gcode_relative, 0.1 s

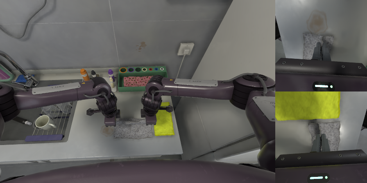R 397 -77 82, -1 0 -100, -100 -1 1, 3. L 398 113 82, -1 0 -100, 100 0 -1, 3. Base. Camera 128 -3 768, 56 -3 -83, -5 -100 0

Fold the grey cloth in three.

T1 G91 G1 X5.5 Y0.3 Z4.8 A0.0 B-0.5 C0.0 S4.7
T2 G91 G1 X5.4 Y0.3 Z4.8 A0.0 B-0.5 C0.0 S4.6
